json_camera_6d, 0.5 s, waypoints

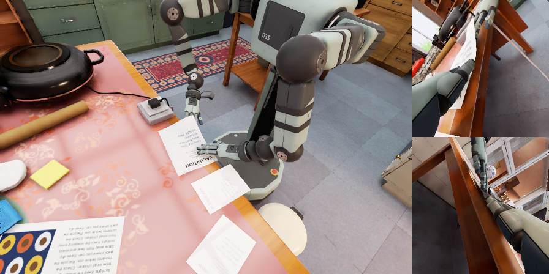R -62 -45 845, -20 90 38, 4 40 -92, 24, tips 47 87 62, 22 120 81, 3 128 85, -15 122 82. L 54 85 729, -25 59 77, 90 44 -4, 26, tips 46 -87 62, 22 -121 81, 4 -130 84, -15 -121 82. Camera 1334, 9 -65 -76
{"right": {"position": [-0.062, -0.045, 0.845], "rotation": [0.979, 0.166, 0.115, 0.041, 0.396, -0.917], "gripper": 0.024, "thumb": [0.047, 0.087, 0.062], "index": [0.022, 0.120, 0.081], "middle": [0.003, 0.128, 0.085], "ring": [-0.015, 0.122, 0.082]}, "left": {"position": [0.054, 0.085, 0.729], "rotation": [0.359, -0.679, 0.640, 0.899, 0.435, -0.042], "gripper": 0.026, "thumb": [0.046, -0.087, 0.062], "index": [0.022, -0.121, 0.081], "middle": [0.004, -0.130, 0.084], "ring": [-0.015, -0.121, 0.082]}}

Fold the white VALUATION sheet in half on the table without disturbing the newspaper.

{"right": {"position": [-0.081, -0.028, 0.825], "rotation": [0.962, 0.271, -0.024, -0.132, 0.386, -0.913], "gripper": 0.024, "thumb": [0.047, 0.087, 0.062], "index": [0.022, 0.121, 0.081], "middle": [0.003, 0.129, 0.085], "ring": [-0.015, 0.122, 0.082]}, "left": {"position": [0.056, 0.088, 0.731], "rotation": [0.360, -0.681, 0.638, 0.906, 0.417, -0.066], "gripper": 0.011, "thumb": [0.046, -0.087, 0.063], "index": [0.022, -0.121, 0.081], "middle": [0.004, -0.116, 0.098], "ring": [-0.015, -0.121, 0.083]}}
